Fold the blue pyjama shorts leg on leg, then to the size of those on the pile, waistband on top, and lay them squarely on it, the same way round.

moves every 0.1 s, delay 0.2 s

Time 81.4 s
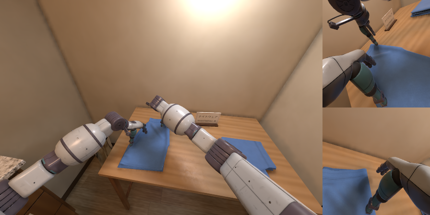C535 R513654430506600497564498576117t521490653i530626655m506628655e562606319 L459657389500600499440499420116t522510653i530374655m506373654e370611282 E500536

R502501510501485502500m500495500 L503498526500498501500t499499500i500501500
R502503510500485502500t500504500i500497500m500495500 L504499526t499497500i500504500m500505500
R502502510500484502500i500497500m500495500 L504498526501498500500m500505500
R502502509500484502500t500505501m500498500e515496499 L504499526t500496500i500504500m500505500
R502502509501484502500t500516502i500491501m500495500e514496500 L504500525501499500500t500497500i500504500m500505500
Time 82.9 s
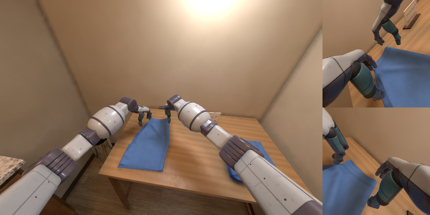C535 R514658444501600499489501599082t522507654i530609655m506610655e575601319 L466656429500600499447499415081t521491653i530391655m506389654e399606309 E500535

R497504507499495500500t500505500i500496500m500495500 L513504528499498502500t500497500i500505500m500505500
R499503506499495500500t500503500i500496500m500495500 L513506527t500497500i500504500m500505500
R498503506499495500500t500504500i500496500m500495500 L513505525500499501500t500497500i500505500m500505500
R497506505499496500500i500496500m500496500 L512507521500498501500t500496500m500505500
R497506504499496500500t500504500i500495500m500496500 L510507519500498502500i500504500m500505500
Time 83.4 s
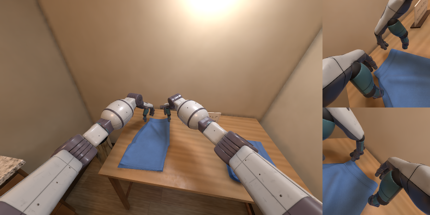C535 R513660448501600497480503598073t521510654i530604655m506603655e570598322 L472658444498600496449496414070t521488653i529397655m506396654e417599320 E500535

R498505503499495499500i500495500m500496500 L508507515499498502500t500497500i500503500
R498505503499495499500t500503500i500495500m500496500 L507506510t500496500i500504500m500503500
R498506502500497500500t500504500 L505507506500499501500t500496500
R498507500500498500500t500504500 L502509502t500495500i500504500m500502500
R498508499t500504500 L501509501t501489499i500508499m500504499
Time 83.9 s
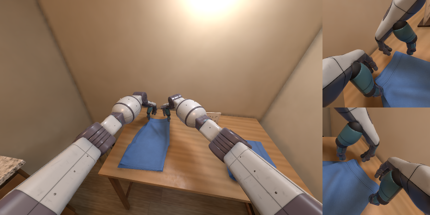C535 R512663450502600495471505596061t522515654i530597655m506597655e564595324 L477662453497600493452493413059t521483653i529403655m506403654e434591328 E500536

R499508500t500503499i500497499m500499499 L501510500t500499500i501500500m500501500
R499509500t500502500i500500499m499500500 L502510500t500503500i500497500m500499500
R499509500i500501500m500501500 L501511500
R499508500 L501509500i500498500
R500507500 L500508500
